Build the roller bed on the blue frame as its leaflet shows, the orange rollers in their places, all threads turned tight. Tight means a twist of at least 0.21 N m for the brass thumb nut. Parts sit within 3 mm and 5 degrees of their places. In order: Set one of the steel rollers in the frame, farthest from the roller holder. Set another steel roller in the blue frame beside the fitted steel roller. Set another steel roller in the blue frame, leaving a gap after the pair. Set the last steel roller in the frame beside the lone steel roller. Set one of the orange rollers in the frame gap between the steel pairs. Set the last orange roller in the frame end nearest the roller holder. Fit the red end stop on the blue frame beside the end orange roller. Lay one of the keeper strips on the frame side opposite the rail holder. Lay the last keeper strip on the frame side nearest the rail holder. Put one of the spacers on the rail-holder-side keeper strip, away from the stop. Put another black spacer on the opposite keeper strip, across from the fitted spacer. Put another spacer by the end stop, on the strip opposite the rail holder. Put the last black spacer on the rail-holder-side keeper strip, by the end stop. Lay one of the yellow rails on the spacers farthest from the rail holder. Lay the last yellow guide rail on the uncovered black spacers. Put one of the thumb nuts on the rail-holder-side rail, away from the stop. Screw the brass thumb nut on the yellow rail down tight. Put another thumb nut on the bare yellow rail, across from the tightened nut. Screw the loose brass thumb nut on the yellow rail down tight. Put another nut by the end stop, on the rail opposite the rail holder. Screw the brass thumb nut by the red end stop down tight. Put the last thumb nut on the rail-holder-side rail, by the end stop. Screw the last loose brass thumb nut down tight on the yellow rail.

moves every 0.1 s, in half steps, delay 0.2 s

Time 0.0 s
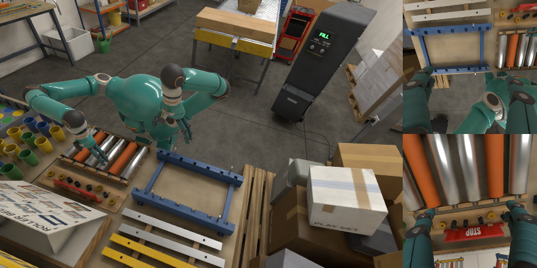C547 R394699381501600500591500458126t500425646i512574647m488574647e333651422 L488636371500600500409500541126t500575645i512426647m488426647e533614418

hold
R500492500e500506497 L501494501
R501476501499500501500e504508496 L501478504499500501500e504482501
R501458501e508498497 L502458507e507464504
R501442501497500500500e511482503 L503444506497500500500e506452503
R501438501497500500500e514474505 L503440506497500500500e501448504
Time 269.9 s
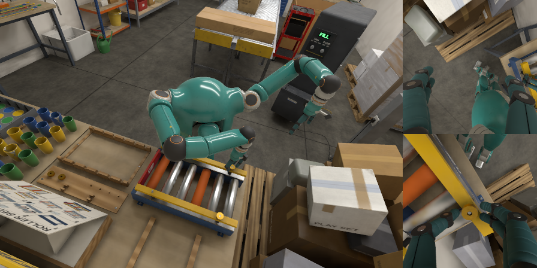C547 R563696377500600500575500566036t500473645i512526646m488525646e494636352 L639649410500600500422500437126t500575645i512426647m488426647e644607483

R501446501
R500464500
R500484500
hold
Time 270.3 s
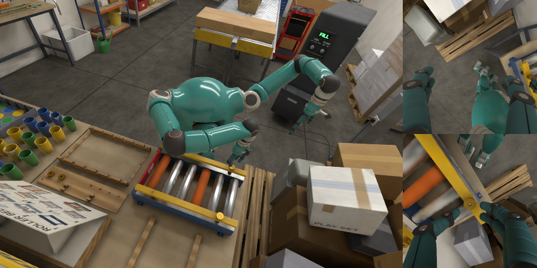C547 R563686377500600500575500566036t500473646i512526647m488525646e493630353 L639649410500600500422500437126t500575645i512426647m488426647e644607483

hold
hold
B499498500
B496494500
B492488500
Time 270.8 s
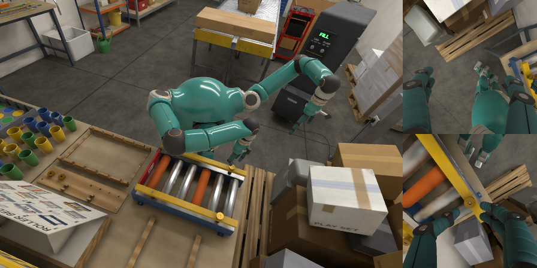C547 R563685377500600500575500566036t500473646i512526647m488525646e493629353 L639650410500600500422500437126t500575645i512426647m488426647e643607483

B489483499
B486477499
B483473499
B481470499
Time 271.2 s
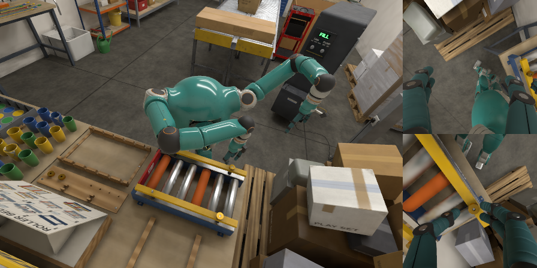C547 R555685380500600500576500566036t500473646i512526647m488525646e485629356 L632649412500600500422500438126t500575645i512426647m488426647e636607485

B479467499
B477464499
B477463499
B477463499
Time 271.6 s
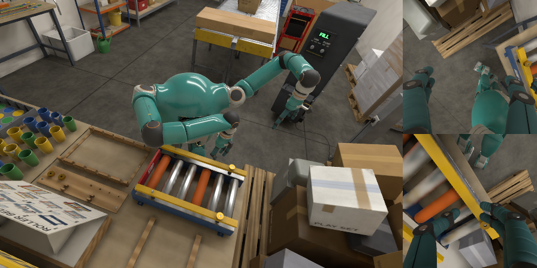C547 R540685386500600500576500565036t500473646i512526647m488525646e470629362 L616650418500600500422500438126t500575645i512426647m488426647e620607491

B477465499
B478466499
B480468499
B482471499
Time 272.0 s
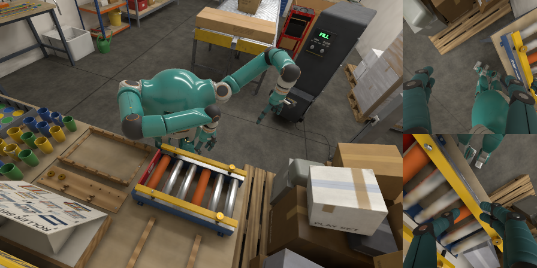C547 R522685392500600500576500565036t500473646i512526647m488525646e452629368 L598649424500600500422500438126t500575645i512426647m488426647e603607497

B485476499
B488481500
B491485500
B494490500
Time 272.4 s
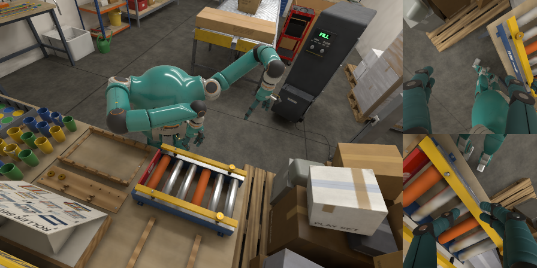C547 R510685396500600500576500565036t500473646i512526647m488525646e440629373 L586649428500600500421500438126t500575645i512426647m488426647e591607501

hold
hold
hold
hold
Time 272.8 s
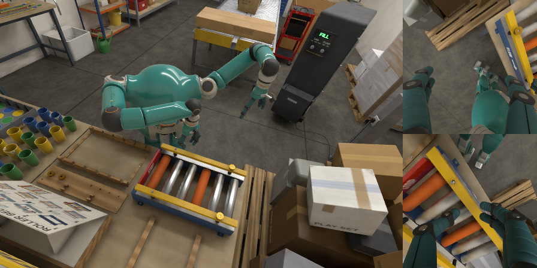C547 R507685397500600500576500565036t500473646i512526647m488525646e437629374 L583649429500600500421500438126t500575645i512426647m488426647e589607502

hold
hold
hold
hold
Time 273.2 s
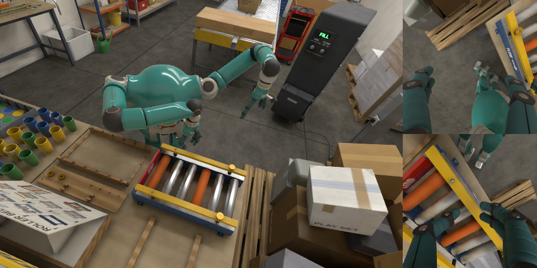C547 R507685397500600500576500565036t500473646i512526647m488525646e437629374 L584649429500600500421500438126t500575645i512426647m488426647e589607502

R474500489500494500500t500499500m500501501
R443500475500486500500
R410500457500480500500m500501500
R388500449501474501500
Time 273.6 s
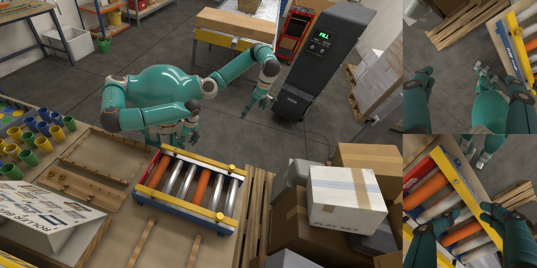C547 R502685395500600499573500569036t500473646i512526647m488526647e431630372 L584649429500600500421500438126t500575645i512426647m488426647e589607502

R379500447503472500500
R378500445501472501500
R376500444501472501500
R376500447501470501500
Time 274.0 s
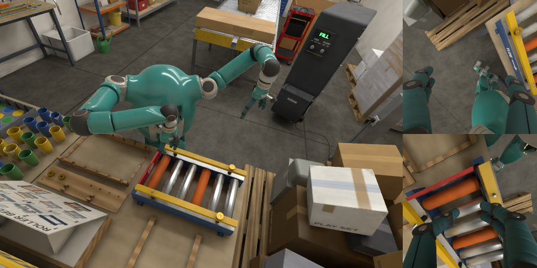C547 R477686383501600500558500581037t500472646i512526647m488527646e404633370 L584649429500600500421500438126t500575645i512426647m488426647e589607502

R375502451501470501500
R373502455500470500500
R372500459500470500500
R369500465501470501500
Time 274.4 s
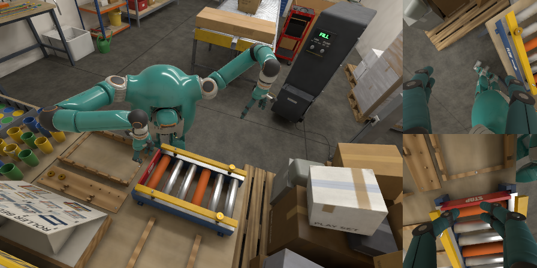C547 R450686372501600500539500592037t500472646i512526647m488527646e376636377 L584649429500600500421500438126t500575645i512426647m488426647e589607502

R368500472501470501500
R370502476500470500500
R367502482499470501500
R365502489499470501500
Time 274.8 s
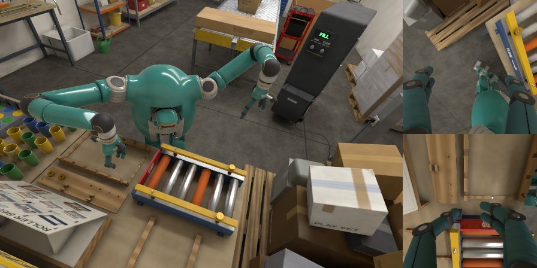C547 R422686366501600500518499598037t500472646i512526647m488527646e354635395 L584649429500600500421500438126t500575645i512426647m488426647e589607502

R364500496500470500500
R366502501500470500500
R366502503500470500500
R366504506500470500500
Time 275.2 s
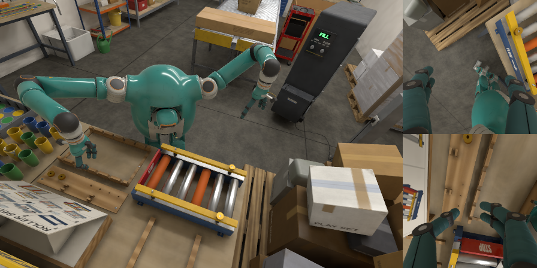C547 R392686364500600500497500600037t500472646i512526647m488527646e340629418 L584649429500600500421500438126t500575645i512426647m488426647e589607502

R370512508499466501500
R380524506499464501500e494480558
R404548504500474500500
R435572501500486500500
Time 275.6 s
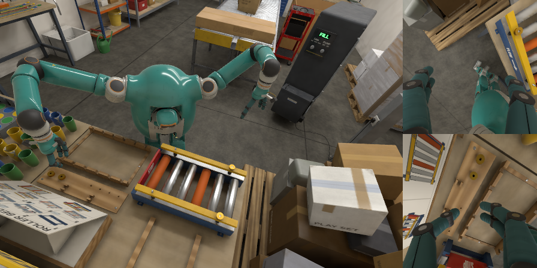C547 R365689366500600500473500596037t500472646i512526647m488527646e338622434 L584649429500600500421500438126t500575645i512426647m488426647e589607502

R465592502500492503500
R486596500499492501500
R497580500499494501500
R500558500500496500500
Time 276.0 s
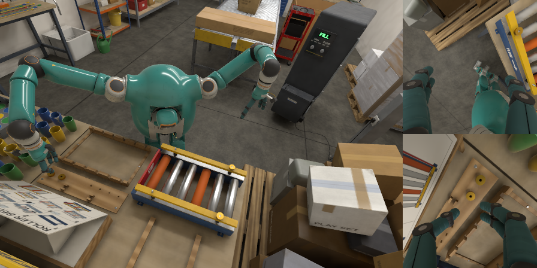C547 R355706366500600500465500594037t500472646i512526647m488527646e337624434 L584649429500600500421500438126t500575645i512426647m488426647e589607502

R501530501
hold
hold
hold
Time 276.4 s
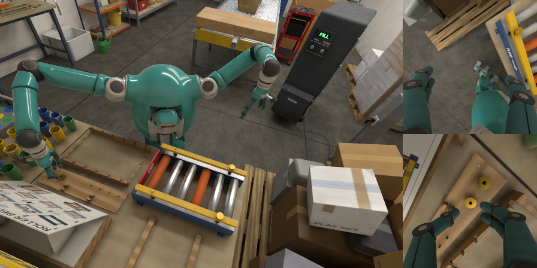C547 R355714366500600500463500593037t500472646i512526647m488527646e337625431 L584649429500600500421500438126t500575645i512426647m488426647e589607502

hold
R500518500499500501500
R500538500
R500546500
R499544499t500505500i500495500m500496500
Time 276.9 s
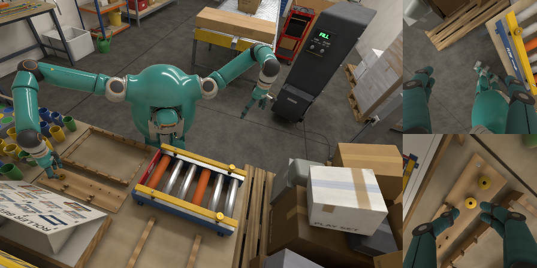C547 R355717366500600500463500593037t500472646i512526647m488527646e337626430 L584649429500600500421500438126t500575645i512426647m488426647e589607502

R500538500t500512500i500489500m500488500
R501528501t500504499i500497499m500498500
Rt500503500i500497500m500498500
R500504500t500502499i500498499m500499499
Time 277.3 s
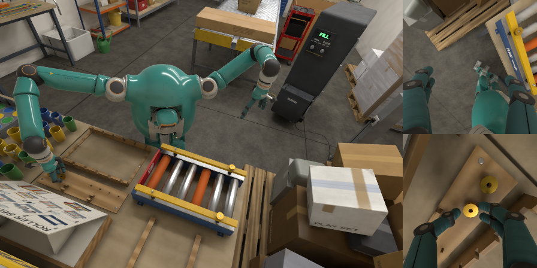C547 R355726366500600500463500593025t500479646i512520647m488521647e337629427 L584649429500600500421500438126t500575645i512426647m488426647e589607502

Rt500507499i500495499m500495499
Rt500509497i500493498m500493498
Rt500509497i500493498m500492498
Ri500493498
